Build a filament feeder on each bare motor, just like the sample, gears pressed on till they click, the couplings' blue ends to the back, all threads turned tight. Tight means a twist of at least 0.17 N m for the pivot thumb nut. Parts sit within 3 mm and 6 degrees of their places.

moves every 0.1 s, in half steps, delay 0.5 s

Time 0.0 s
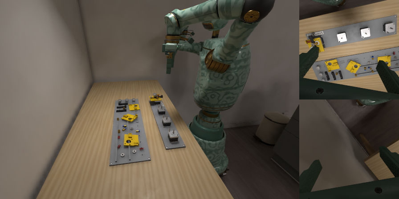C529 R575550597500600500473500404110e541531543 L523550424499600500474499403110e578485377

hold
B500503503
B502511511
B503522522
B504532533
L499502493 B505542542
B506550549
B506555554
B506558558
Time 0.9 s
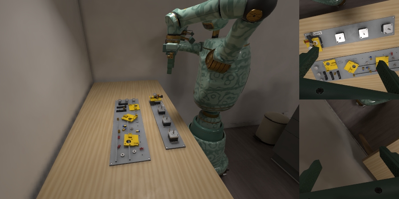C529 R570551592500600499476499403110e538531537 L524550418499600499477499403110e580485372

B506559560
B505557558
R504498502 B505554553
B505548547
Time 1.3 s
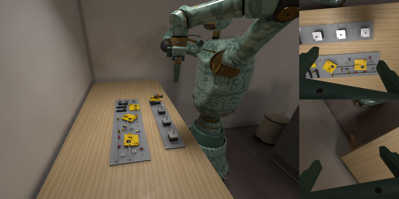C529 R549550565500600499489499401110e525531506 L527550386499600499490499400110e589485349

B505540540
B504531532
B503520521
B501509509
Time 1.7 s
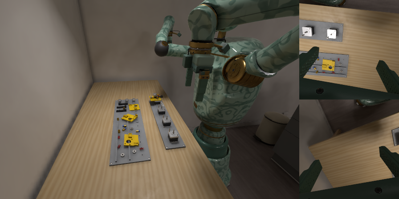C529 R529550528500600500506500400110e515531467 L537550348499600500507500400110e604486322

hold
hold
hold
hold
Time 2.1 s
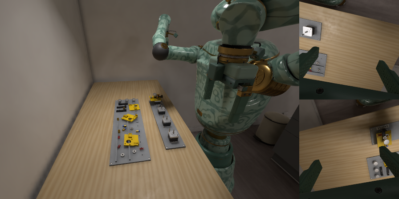C529 R520550506500600500516500401110e512531444 L545550327499600500516500401110e615486309

hold
hold
hold
hold
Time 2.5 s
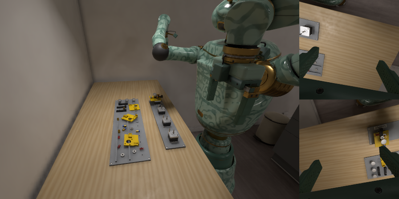C529 R520550506500600500516500401110e512531443 L546550328499600499517499401110e615485308

hold
hold
R503496504503500499500
R506492510506498497500
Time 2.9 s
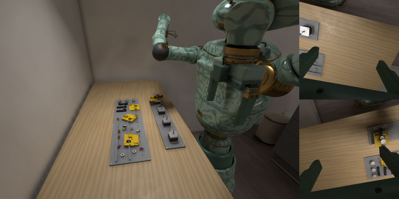C529 R520550506500600500516500401110e512531443 L546550327499600499517499401110e615485308

R512488516511496492500
R516482522515494490500
R520474526519492485500e486526522
R525466529524492481500e482536529
R529460531528490477500e483540532
R531452528532490470500e485546533
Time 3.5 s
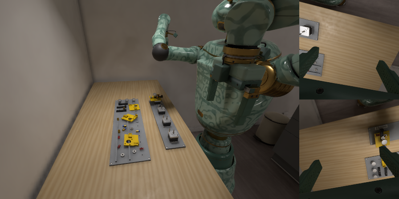C529 R521549507502600503517502401110e511532444 L546550327499600499517499401110e615485308

R533442522533490463500e485550537
R535434512535490455500e485556544
R532426499539492448500e490562549
R527422483540494442500e494568554
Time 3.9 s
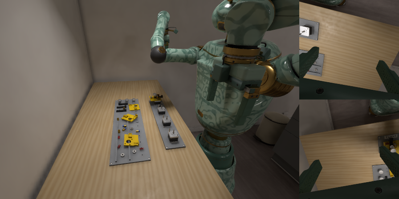C529 R525543513513598518523515404110e508539450 L546550327499600499517500401110e615486308

R519422465540498438500e499572556
R510424442542502430500e504576561
R498434419542508425500e511580565
R485450397541516422500e518580568
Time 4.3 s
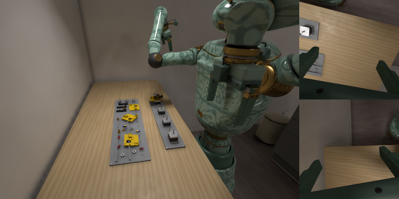C529 R532530516537583542537529412110e506550458 L546550327499600499517500401110e615486308

R473474377541524422500e525580572
R465502357545532424500e532576576
R469516332554550441500e522544582
R477518297572582479500e498480589
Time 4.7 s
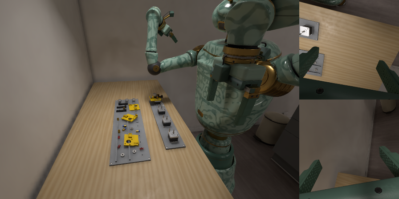C529 R535515507566543562553532421110e507565470 L546550327499600499517500401110e615485308

R466546271589608516500e479426595
R456600280571614545500e478418575
R470646310531594569500e485448533
R488664340498562589500e488472496
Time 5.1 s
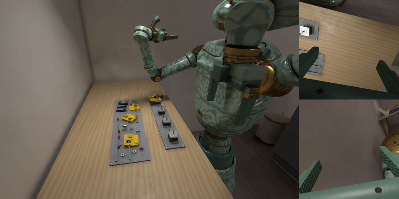C529 R528511480584482552554527421110e512579485 L546550327499600499517500401110e615486308

R485666363489532601500e485468476
R463660394497512600500e479448471
R439646431505500593500e480436474
R422634463509490589500e482432474
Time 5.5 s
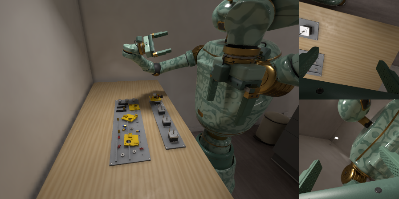C529 R520525436596487474489568428110e508566498 L546550328499600499517499401110e615486308

R411618489514482584500e487432477
R404598510518478577500e490436481
R398578525521476572500
R398560534522476566500
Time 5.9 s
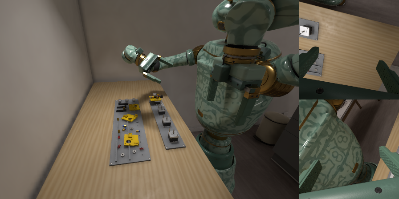C529 R515559410577545456438539432110e505558492 L546550327499600499517499401110e615485308

R402540539524476558500
R413524540522476548500
R426510537520478540500
R441502530517484532500
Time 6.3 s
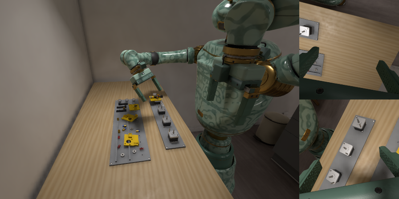C529 R496583409545584471434510426110e502545488 L546550327499600499517499401110e615485308

R456498524513488523500
R475498514509492514500
R487498507
hold
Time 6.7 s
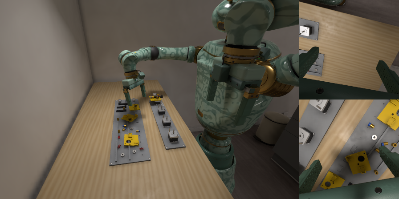C529 R477591417514599491446500416110e502537486 L546550327499600499517499401110e615485308

hold
hold
hold
hold
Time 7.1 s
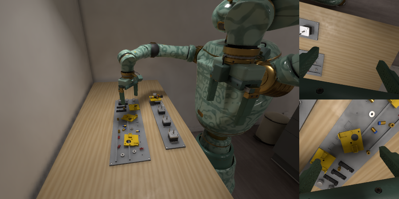C529 R469592422501600500452500412110e502534485 L546550327499600499517499401110e615485308

R503498499
R504498500
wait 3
R496518500495500502468
R494540499490500502500
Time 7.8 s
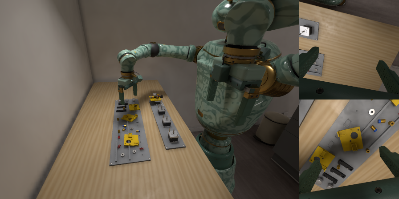C529 R469592422501600500452500412110e502534485 L546550327499600499517499401110e615485308

R489572499486500501500
R488592498483502502500
R492584498
R498558499495500502500
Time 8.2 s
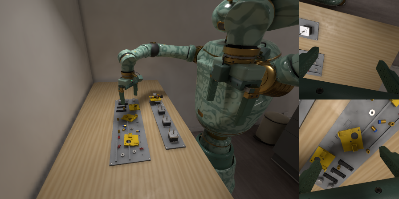C529 R469593422500600499453499412093e502535486 L546550327499600499517500401110e615485308

R500528500
hold
hold
hold
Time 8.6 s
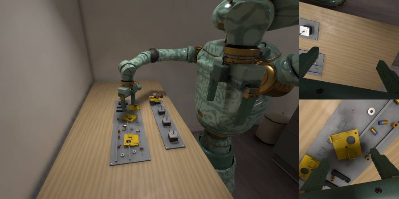C529 R467609421499599490452491413078e502547489 L546550328499600499517499401110e615486308

R501510498
R500522500
R502530501
R502530501
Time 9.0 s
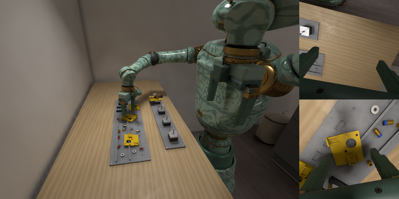C529 R467613421498599489452490413078e503549489 L546550327499600499517499401110e615485308

R502528501
R500524500
R500514500
R500510500498500499500
hold
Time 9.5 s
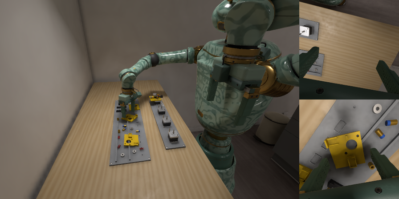C529 R467618421499599489452490413078e503552488 L546550327499600499517499401110e615485308

hold
hold
R502498501500500500478
hold
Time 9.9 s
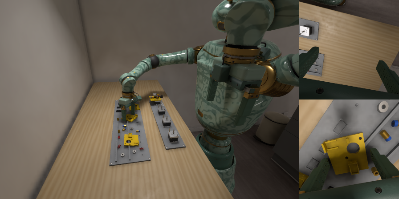C529 R467622421499599489452490413078e503554488 L546550327499600499517499401110e615485308

hold
hold
hold
hold
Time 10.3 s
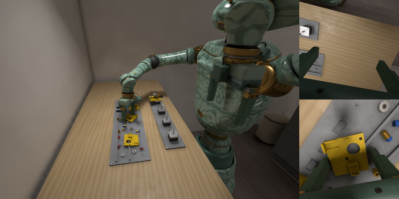C529 R467622421499599488452489413073e503555488 L546550327499600499517499401110e615485308

R500482500
R501460498
R505430498
R513412498502496501500
R531424494503488499500
R557450487504480500500
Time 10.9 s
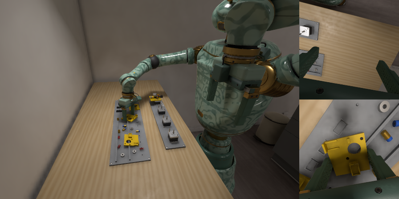C529 R467621422499599488452489413067e503554488 L546550327499600499517499401110e615486308

R584478479504468500500
R605492472507460499500
R615500471507458499500
R618502470509456500500e497498471
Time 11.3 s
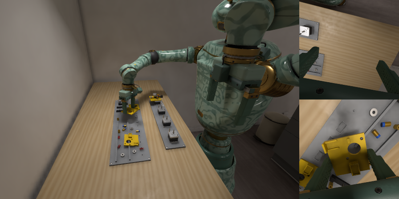C529 R469606421499599489455490411067e502545490 L546550327499600499517499401110e615485308

R615500471508456502500
R611500471506458501500
R592500476504466500500
R568500482504474502500
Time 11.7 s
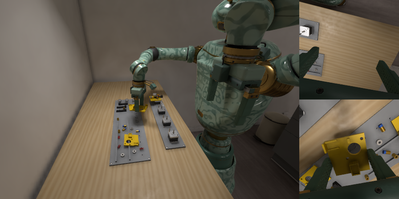C529 R489603415500600493480493402067e502541489 L546550327499600499517499401110e615485308

R540506489502486501500
R518512496500494500500
R504510500
hold
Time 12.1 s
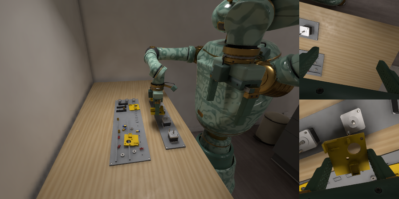C529 R511604409500600498508498400067e502540480 L546550327499600499517499401110e615486308

hold
hold
R500504500
R500510500501500498500
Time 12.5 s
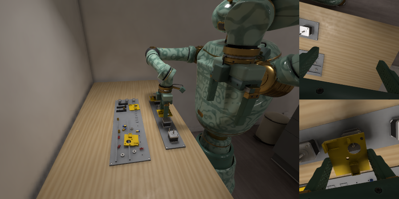C529 R516605408500600499515499401067e502541477 L546550327499600499517499401110e615486308

R501512498
R501510498
R502512501
R502514501
R502518501
